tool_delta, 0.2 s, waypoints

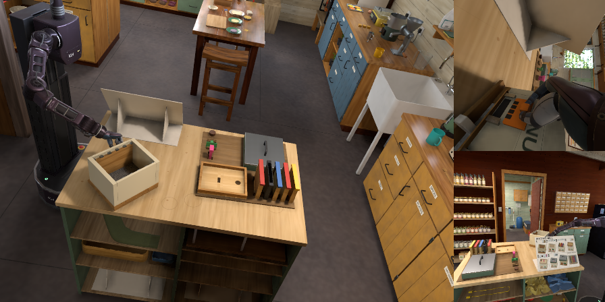R -315 1218 1292, 50 72 -48, 70 -1 71, 5, tips 13 26 104, 13 50 105, 6 38 53, -8 35 47, -18 35 42. Base. Camera 1327, 11 65 75, 99 -17 0

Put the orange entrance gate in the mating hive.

R501500501500500500495t501508498i501492497m500500500r500499501l500500500 B500500500
